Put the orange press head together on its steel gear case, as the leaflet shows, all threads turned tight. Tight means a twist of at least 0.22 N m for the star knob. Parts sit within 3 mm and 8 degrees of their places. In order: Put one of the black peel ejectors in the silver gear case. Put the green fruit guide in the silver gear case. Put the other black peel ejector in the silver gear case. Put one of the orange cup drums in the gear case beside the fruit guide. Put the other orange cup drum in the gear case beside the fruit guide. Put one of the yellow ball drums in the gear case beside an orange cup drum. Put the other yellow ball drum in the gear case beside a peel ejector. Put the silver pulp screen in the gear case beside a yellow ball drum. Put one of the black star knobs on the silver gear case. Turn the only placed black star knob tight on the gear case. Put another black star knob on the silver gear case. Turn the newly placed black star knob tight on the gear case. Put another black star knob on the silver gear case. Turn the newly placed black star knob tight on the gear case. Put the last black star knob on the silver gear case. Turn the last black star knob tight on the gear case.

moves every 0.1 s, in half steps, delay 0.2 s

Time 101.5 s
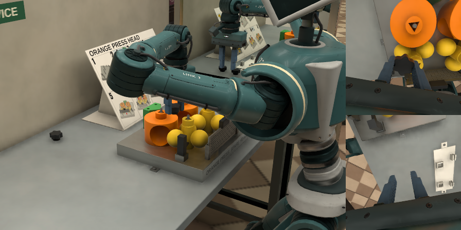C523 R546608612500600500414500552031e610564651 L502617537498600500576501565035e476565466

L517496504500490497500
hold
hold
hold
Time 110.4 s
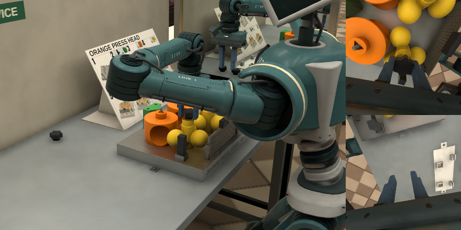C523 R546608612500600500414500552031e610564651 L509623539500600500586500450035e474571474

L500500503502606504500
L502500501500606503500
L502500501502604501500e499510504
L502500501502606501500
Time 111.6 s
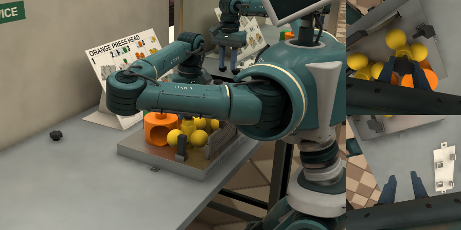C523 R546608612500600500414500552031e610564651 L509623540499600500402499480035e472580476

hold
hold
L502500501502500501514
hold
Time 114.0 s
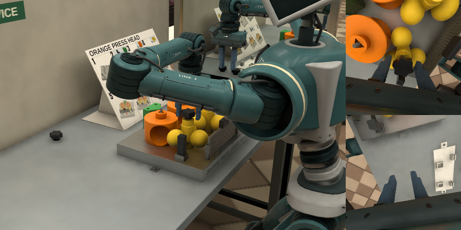C523 R546608612500600500415500552031e610565651 L510623540499600500599501483049e474569474

L500500500500396500500e507476498
L500500500500396500500
L500500500502394501500
L500500500503394500500
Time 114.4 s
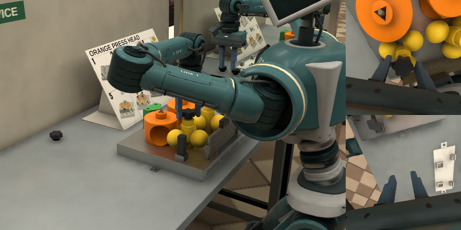C523 R546608612500600500414500552031e610564651 L510623540499600500586501551049e475566473

L500500500501396498500
L500500500501396498500
L500500500500394500500e508476499
L500500500500394500500
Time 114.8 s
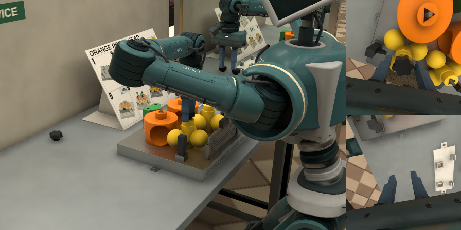C523 R546608612500600500414500552031e610564651 L510623540499600501523500597049e477562473

L500500500501402498500
L500500500501440498500
L500500500500478500500
hold
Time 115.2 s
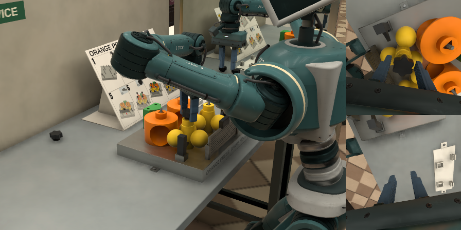C523 R546608612500600500414500552031e610564651 L510623540499600501451499587049e478558473

L500500500500500500460
L500500500500502500460
L500500500500502500460
L500500500500500500460
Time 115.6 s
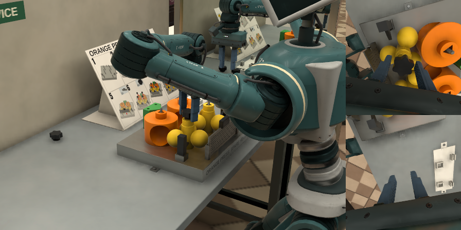C523 R546608612500600500414500552031e610564651 L510623540499600501448499585045e478558473

hold
hold
L500500500500508500500
L500500500500546500500
L500500500500584500500e496512502
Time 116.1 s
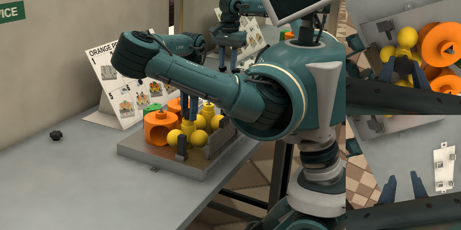C523 R546608612500600500414500552031e610564651 L510623540499600501448499585035e478558473

L500500500499602502500
L499500502499606502500
L499500502499606502500
L499500502499604502500
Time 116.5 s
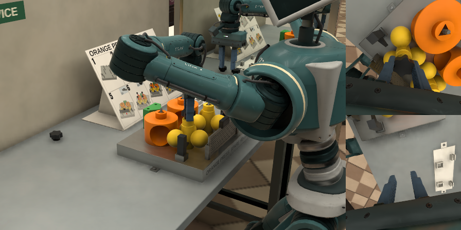C523 R546608612500600500414500552031e610564651 L510623540499600501498499600035e477560473

L499500502499606502500e496512505
L499500502499604504500
L500500503499604504500
L500500503499606504500
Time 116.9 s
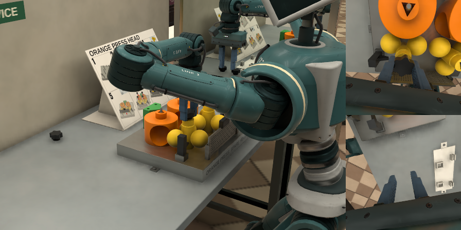C523 R546608612500600500414500552031e610564651 L510623539500600501578500563035e475566473

L500500503499606504500
L500500503499606504500e496510507
L500500503499606504500
L500500503499606504500
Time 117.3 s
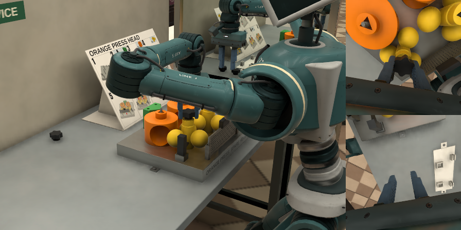C523 R546608612500600500414500552031e610564651 L509623539500600501599500488035e474570473

L500500503500608503500
L502500504500606503500e498508506
L503500503500606503500
L503500503500606503500
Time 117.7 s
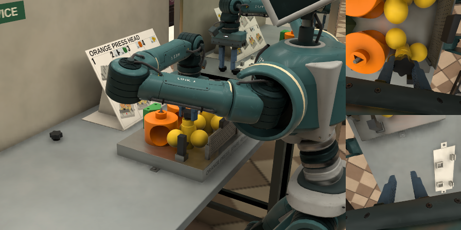C523 R546608612500600500414500552031e610564651 L509623539500600500567500426035e474573474

L503500503502608504500
L503500503502606504500e497510503
L503500503502606501500
L502500501502606501500
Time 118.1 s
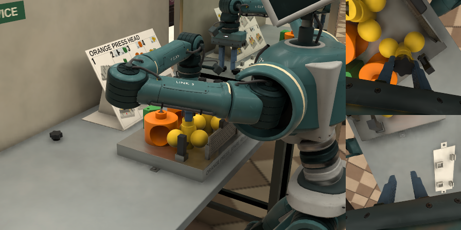C523 R546608612500600500415500552031e610564651 L509624539499600500493500400035e473576475

L502500501500604503500
L502500501500606503500e499508504
L502500501500606503500
L502500501500600503500
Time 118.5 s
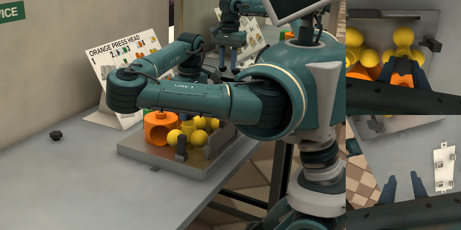C523 R546608612500600500415500552031e610564651 L509624540499600500423500436035e473579476

L502498501500562503500
hold
hold
hold
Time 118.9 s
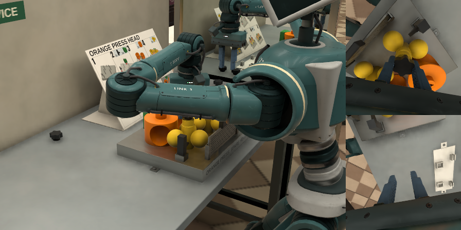C523 R546608612500600500414500552031e610564651 L509624540500600500400500497035e472581476

L502498501502500501514
hold
L500500500
hold
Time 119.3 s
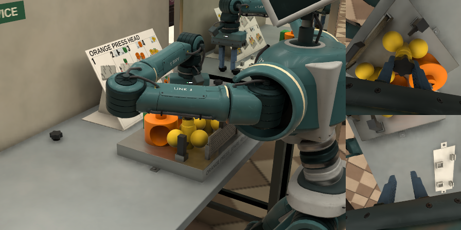C523 R546608612500600500414500552031e610564651 L510623540500600501400500498044e472582476

L498500499499476502500
L500500500500432500500
L500500500501404498500e502482494
L500500500501396498500
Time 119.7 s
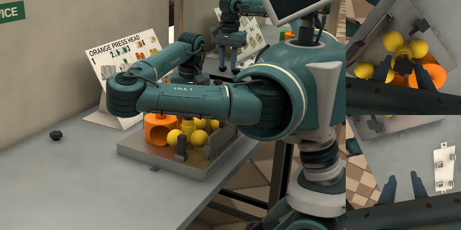C523 R546608612500600500414500552031e610564651 L510623540499600500400499491049e472581476

L500500500500394500500
L500500500500394500500
L500500500501394498500
L500500500501396498500e502484494
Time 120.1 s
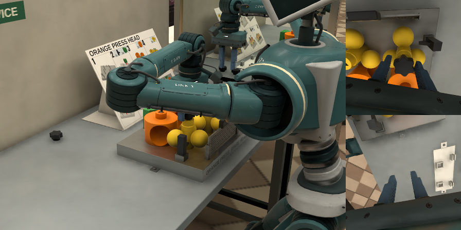C523 R546608612500600500414500552031e610564651 L510623540498600500435499424049e473578476

L500500500501396498500
L500500500501394498500
L500500500500394500500e503482497
L500500500500394500500
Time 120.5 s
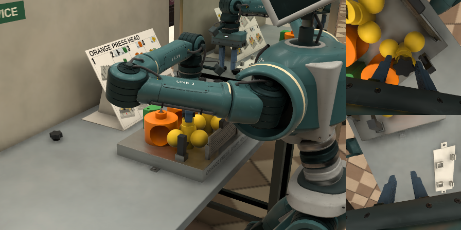C523 R546608612500600500414500552031e610564651 L510623540499600500509501400049e473575475

L500500500501396498500
L500500500501394498500
L500500500500394500500e504478495
L500500500500394500500
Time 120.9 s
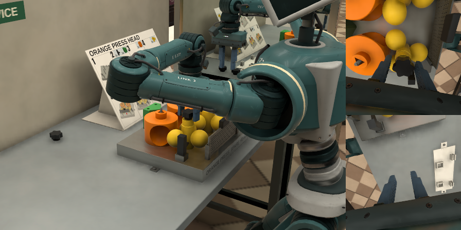C523 R546608612500600500415500552031e610564651 L510624540499600500578501438049e474572474

L500498500502396501500
L500500500503394500500
L501500498501396498500
L500500500501394498500e507480498
